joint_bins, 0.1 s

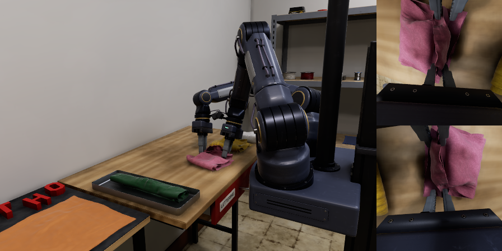R joints 34 70 66 98 -66 73 -128, 453 -80 831, -15 29 -95, -3 96 29, 15. L joints -61 62 -12 95 -22 55 70, 345 -80 827, 11 34 -93, 2 -94 -34, 14. Torso joints 488. Base. Camera -111 920 1219, 52 -82 -24, -85 -53 -3

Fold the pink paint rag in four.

128 128 128 128 127 128 128 52 128 128 128 128 128 128 128 61 128 128 128 128
